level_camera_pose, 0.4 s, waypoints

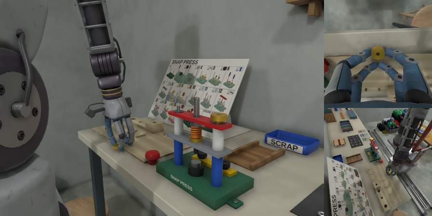R -130 265 685, 11 99 8, -58 0 81, 30, tips 18 -23 147, 18 23 147, -18 8 147, -18 -9 146. Camera 1104, -1 22 97, 100 2 0
R467566421511599508442500581030t500500500i500500500m500500500r500500500

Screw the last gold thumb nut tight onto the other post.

R467566421511599508442500581013t500507498i500489497m500489496r500510496
